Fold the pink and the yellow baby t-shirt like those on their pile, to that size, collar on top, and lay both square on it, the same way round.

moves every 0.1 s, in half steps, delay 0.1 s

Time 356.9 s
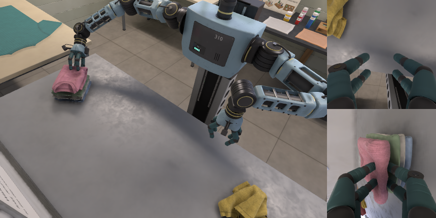C548 R397674475496556417502583556013t519484630i519513630m481513630r481485631e465608540 L571654366500600500413501549044t518530631i519470631m481470631r481531631e647604367

R503500531503498500500
R503498528504498501500
R502494523507500501500m500499500
R502486520510500500500
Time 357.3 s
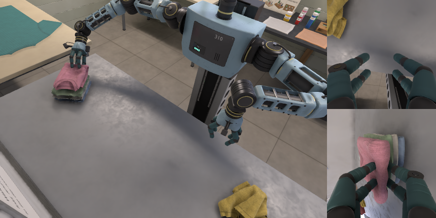C548 R398673479497557418502582557013t519484631i519513631m481514630r481485630e466607541 L571654366500600499413501549044t518530631i519470631m481470631r481531631e647604367

R502476517514500499500
R503468515517500498500
R504460514520500498500
R503454513524500499500
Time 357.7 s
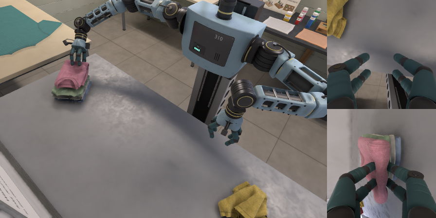C548 R398671482497562422503578562013t519484631i519513631m481513630r481484630e467605543 L571654366500600499413501549044t518530631i519470631m481470631r481531631e647604367

R502448510527500499500
R501446508527500499500
R501448506527500499500
R502452504527500499500
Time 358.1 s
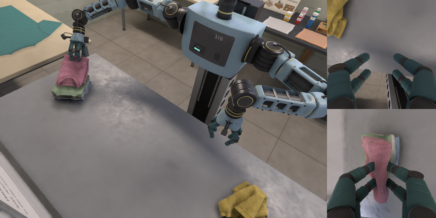C548 R398664484497572430503570572013t519484631i519513631m481513630r481484630e469602545 L571654366500600499413501549044t518530631i519470631m481470631r481531631e647604367

R500454497528500500500
R499456489530500498500
R496456479532500498500
R494458472535500498500
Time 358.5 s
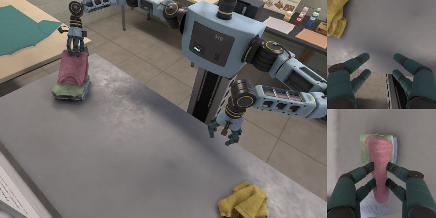C548 R398657484498581442503559581013t519484631i519513631m481513630r481484630e469600545 L571654366500600499413501549044t518530631i519470631m481470631r481531631e647604367

R492456465537500499500
R490458461537500499500
R490458458537500499500
R491462457534502499500e460520429 Le501500498
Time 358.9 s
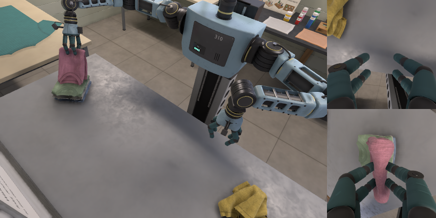C548 R397650480499590457503543590013t519484631i519513631m481513630r481484630e465604540 L571654366500600499413501549044t518530631i519470631m481470631r481531631e647604367

R493466458531502500500
R492470462526502500500
R496476471521500499500
R496484479516500500500t500499500i500504501m500504501r500498501
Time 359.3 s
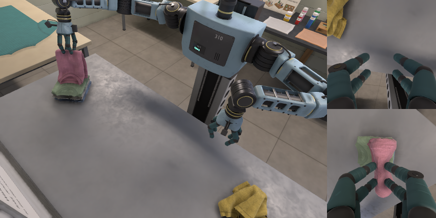C548 R395645474499596473504527596013t519484631i519513630m481513630r481484630e459607529 L571654366500600499413501549044t518530631i519470631m481470631r481531631e647604367

Rt500495500i500508501m500508501r500494501
hold
Rr500496500
hold
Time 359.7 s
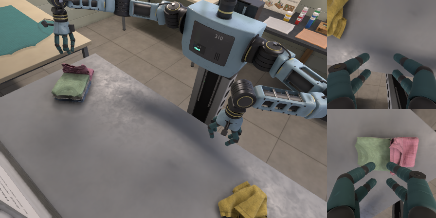C548 R395643471499598480504520598022t519480631i519518631m481519631r481481631e457607524 L571654366500600499413501549044t518530631i519470631m481470631r481531631e647604367

hold
hold
hold
hold
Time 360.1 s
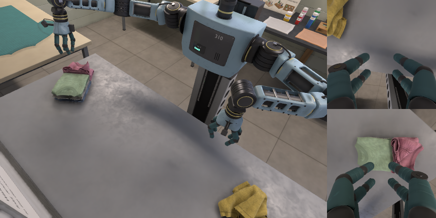C548 R395643471499598480504520598026t519479631i519521632m481521631r481479631e457607523 L571654366500600500413501549044t518530631i519470631m481470631r481531631e647604367

hold
hold
hold
hold
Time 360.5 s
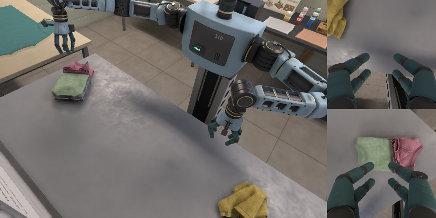C548 R395643471499598480504520598026t519479631i519521632m481521631r481479631e457607523 L571654366500600500413501549044t518530631i519470631m481470631r481531631e647604367

hold
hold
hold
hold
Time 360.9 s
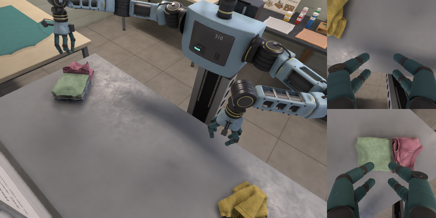C548 R395643471499598480504520598026t519479631i519521632m481521631r481479631e457607523 L571654366500600500413501549044t518530631i519470631m481470631r481531631e647604367

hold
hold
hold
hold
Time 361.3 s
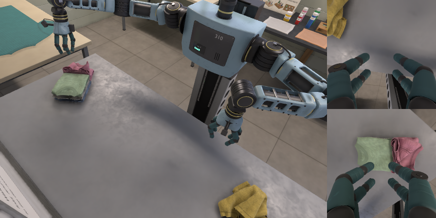C548 R395643471499598480504520598026t519479631i519521632m481521631r481479631e457607523 L571654366500600500413500549044t518530631i519470631m481470631r481531631e647604367

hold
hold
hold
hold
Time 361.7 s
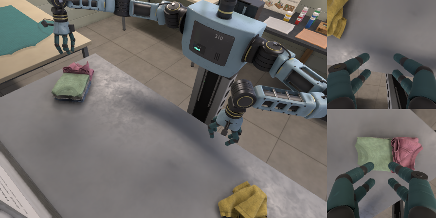C548 R395643471499598480504520598026t519479631i519521632m481521631r481479631e457607523 L571654366500600500413501549044t518530631i519470631m481470631r481531631e647604367

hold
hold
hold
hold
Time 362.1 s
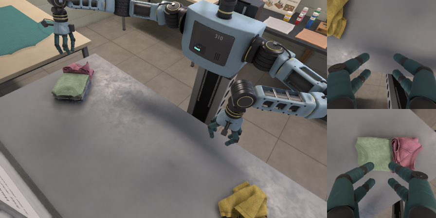C548 R395643471499598480504520598026t519479631i519521632m481521631r481479631e457607523 L571654366500600500413501549044t518530631i519470631m481470631r481531631e647604367

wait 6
R503502505t500494500i500506500m500506500r500494500
R503504513497500500500t500492500i500508500m500508500r500492500
R505506525
R505508538494500501500
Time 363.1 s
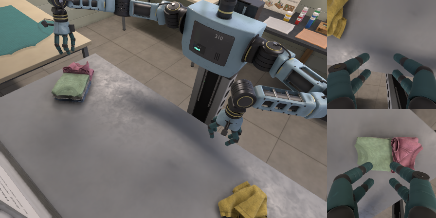C548 R395643471499598480504520598034t519474631i519525632m481525631r481475631e457607524 L571654366500600500413500549044t518530631i519470631m481470631r481531631e647604367

R507510549492500501500
R507512558492500501500
R508514566489500501500
R509516572489500501500
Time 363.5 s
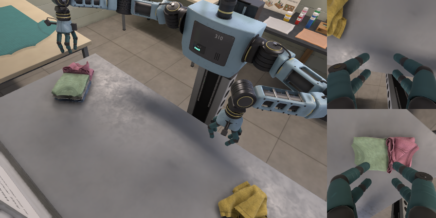C548 R395644477499597476504524597042t519471631i519528632m481529631r481471631e460606530 L571654366500600500413500549044t518530631i519470631m481470631r481531631e647604367

R509518574489500501500
R510520573489500501500
R509520569489500501500e531482548
R510522564487500500500e528484541
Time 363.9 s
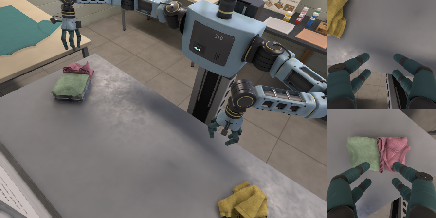C548 R396647488498596471504529595042t519471631i519529632m481529631r481471631e464603539 L571654366500600500413500549044t518530631i519470631m481470631r481531631e647605367

R507524558487500500500e526488534
R507528555487500500500
R508536553489500501500
R508542553489500501500
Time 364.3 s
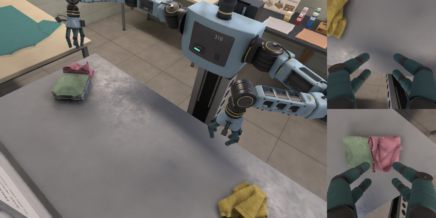C548 R397650497498593464504536593042t519471631i519529632m481529631r481471631e469600545 L571654366500600500413500549044t518530631i519470631m481470631r481531631e647605367

R508546553487500500500
R510550552487500500500
R508552550486500501500
R508550548486500501500
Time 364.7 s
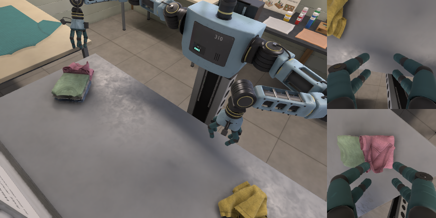C548 R398657505498591458503542591042t519471631i519529632m481529631r481471631e472599549 L571654366500600500413500549044t518530631i519470631m481470631r481531631e647605367

R507546542489500501500
R507542536490502500500
R506534528492500501500
R505526519
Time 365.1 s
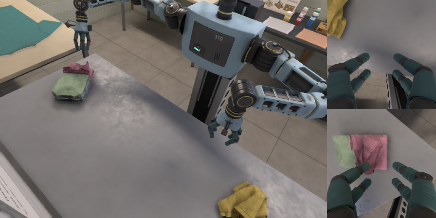C548 R399664511498588452503548588042t519471631i519529632m481529631r481471631e473598550 L571654366500600500413500549044t518530631i519470631m481470631r481531631e647605367

hold
R503508505
hold
hold
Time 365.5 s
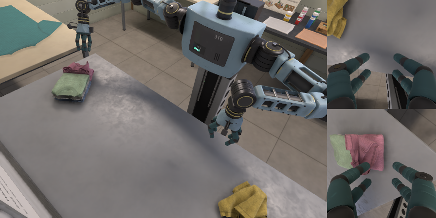C548 R399667513498587450503550587042t519471631i519529632m481529631r481471631e473599550 L571654366500600499413501549044t518530631i519470631m481470631r481531631e647605367

hold
R502504501
R500508500
R499516502503500500500
R497524500
R497530500506502499500
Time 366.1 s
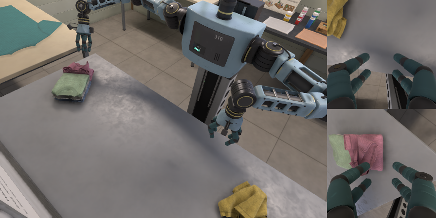C548 R399668513498587450503550587042t519471631i519529632m481529631r481471631e473599550 L571654366500600499413501549044t518530631i519470631m481470631r481531631e647605367

R497536500506502499500
R496542502506502499500
R494546501506500499500
R494546501507500501500
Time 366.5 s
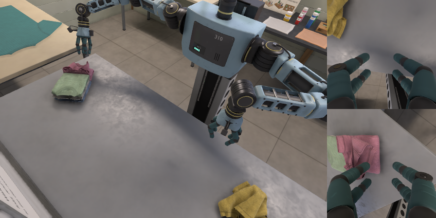C548 R398673513498588453504547588042t519471631i519529632m481529631r481471631e472600549 L571654366500600499413500549044t518530631i519470631m481470631r481531631e647605367

R494546501507500501500
R496544499507500501500
R496542499506500499500
R495536496506500499500
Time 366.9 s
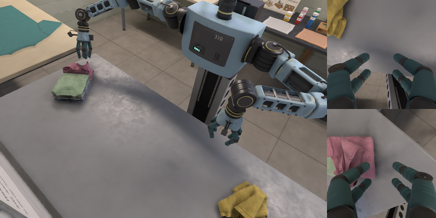C548 R397679514498590456504545589042t519471631i519529632m481529631r481471631e469603546 L571654366500600499413500549044t518530631i519470631m481470631r481531631e647605367

R497530497
R497524495
R497520495
R499516492
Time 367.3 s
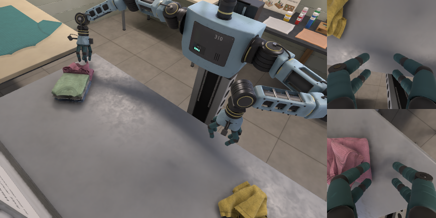C548 R397684513499591458504542590042t519471631i519529632m481529631r481471631e467605544 L571654366500600499413501549044t518530631i519470631m481470631r481531631e647605367

R499516489
R500512487
R501512486
R501508486
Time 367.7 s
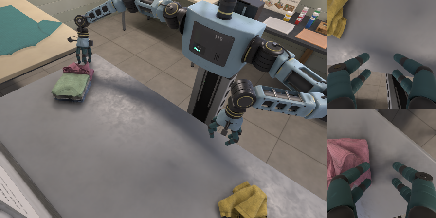C548 R396687511498591458504542591042t519471631i519529632m481529631r481471631e467606542 L571654366500600499413501549044t518530631i519470631m481470631r481531631e647605367

R501506486
R502502488
R502498488
R500494490497500500500
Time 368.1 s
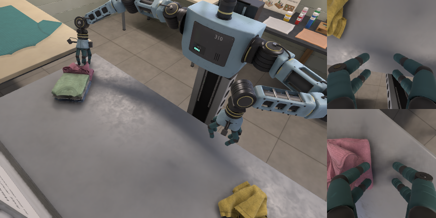C548 R396688509498591458504542591042t519471631i519529632m481529631r481471631e466607542 L571654366500600499413501549044t518530631i519470631m481470631r481531631e647605367

R502488491
R501484493
R501482493497500500500
R501480493494500501500
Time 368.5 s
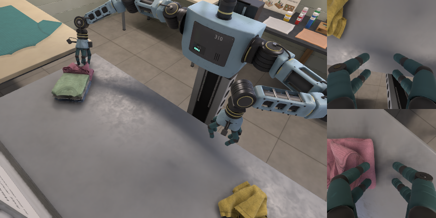C548 R396686508498590457504543590042t519471631i519529632m481529631r481471631e466606542 L571654366500600499413501549044t518530631i519470631m481470631r481531631e647605367

R502480491
R502482491
R500482490
R500484490
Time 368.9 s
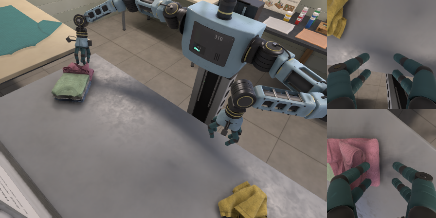C548 R396683506498589455504545589042t519471631i519529632m481529631r481471631e467605543 L571654366500600499413501549044t518530631i519470631m481470631r481531631e647605367

R500486487
R501486483
R500488482502500501500
R501488480503500500500
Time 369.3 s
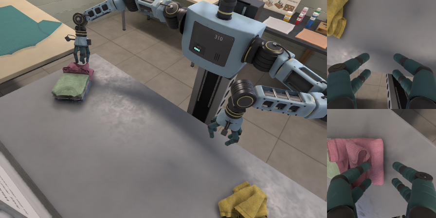C548 R396681505498589455504545589042t519471631i519529632m481529631r481471631e467605543 L571654366500600499413501549044t518530631i519470631m481470631r481531631e647605367

R501488480503500500500
R501490480503500500500
R501494483504500501500
R500498484506500499500
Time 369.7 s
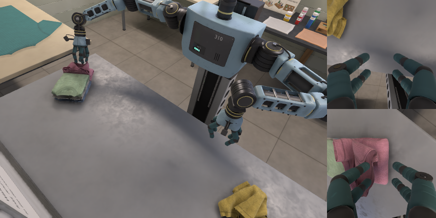C548 R396679501498590456504544590042t519471631i519529632m481529631r481471631e467604543 L571654366500600499413501549044t518530631i519470631m481470631r481531631e647605367

R500502487507500501500
R500504487508500499500
R500508490511500499500
R500510490511500499500
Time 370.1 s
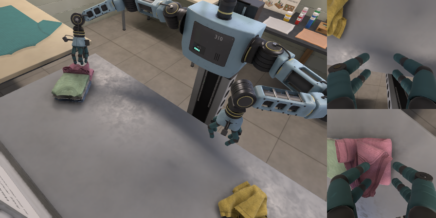C548 R396679499498591459504541591042t519471631i519529632m481529631r481471631e466605542 L571654366500600499413501549044t518530631i519470631m481470631r481531631e647605367

R500512490513500500500
R500512490513500500500
R500514490513500500500
R501514493513500500500
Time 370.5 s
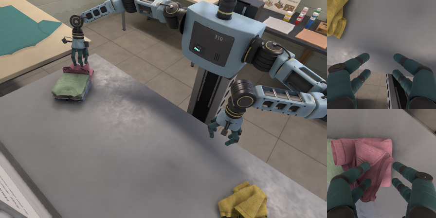C548 R396680498499594465504535594042t519471631i519529632m481529631r481471631e465606541 L571654366500600499413501549044t518530631i519470631m481470631r481531631e647605367

R501514493513500500500
R502514494513500500500
R501514496511500499500
R503516497511500499500
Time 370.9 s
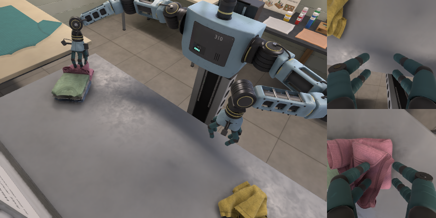C548 R396682497499596472504529596042t519471631i519529632m481529631r481471631e464607539 L571654366500600499413501549044t518530631i519470631m481470631r481531631e647605367

R503518497511500499500
R503518497510500500500
R501516498510500500500
R501514498
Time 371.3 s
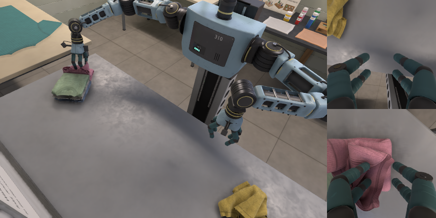C548 R396685496499597477504523597042t519471631i519529632m481529631r481471631e463608537 L571654366500600499413501549044t518530631i519470631m481470631r481531631e647605367

R501510498506500499500
R501508498
hold
hold
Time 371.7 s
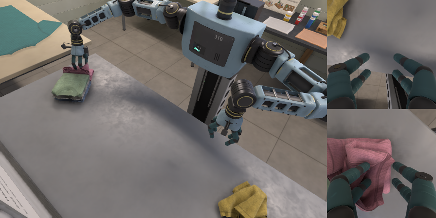C548 R396686496500598480504520598042t519471631i519529632m481529631r481471631e463609536 L571654366500600499413501549044t518530631i519470631m481470631r481531631e647605367

hold
R502500501497500500500
R502498504494500501500
R502498507489500501500
R502496510483500502500
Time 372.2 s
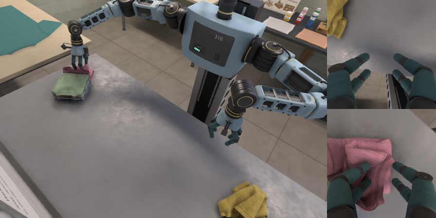C548 R396686496500598480505520598042t519471631i519529632m481529631r481471631e463609536 L571654366500600500413501549044t518530631i519470631m481470631r481531631e647605367

R504494511477500502500
R506492512473500501500
R504490514468500502500
R504490514465500502500
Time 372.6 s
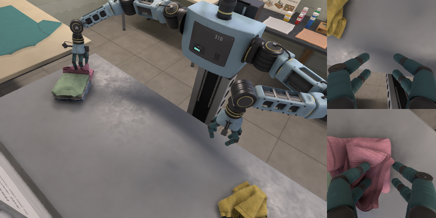C548 R396686497499595470504530595042t519471631i519529632m481529631r481471631e464608539 L571654366500600500413501549044t518530631i519470631m481470631r481531631e647605367

R503490515465500502500
R503490515466500504500
R503490515468500502500
R503490513469500503500
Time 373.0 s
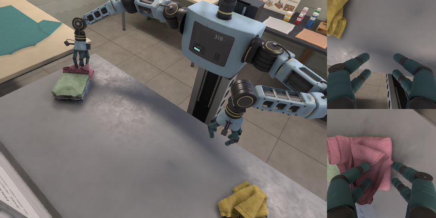C548 R396684499498589454504546589042t519471631i519529632m481529631r481471631e466606541 L571654366500600500413500549044t518530631i519470631m481470631r481531631e647605367

R502494510475500503500
R502494507477500502500
R502496504483500502500
R501496498487500500500
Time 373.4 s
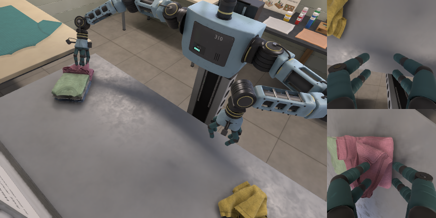C548 R397682500497581441503559581042t519471631i519529632m481529631r481471631e467606543 L571654366500600499413500549044t518530631i519470631m481470631r481531631e647605367

R501498493492500501500
R500500487493500499500
R500500482493500499500
R500500477494500501500
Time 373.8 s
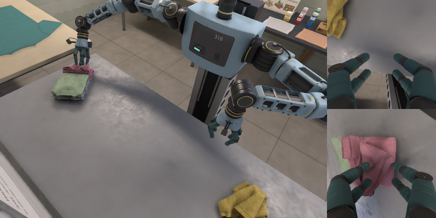C548 R396682499497577437503563577042t519471631i519529632m481529631r481471631e466606542 L571654366500600499413501549044t518530631i519470631m481470631r481531631e647605367

R500498477494500501500
R500498477
R501498480496500502500
R501496480
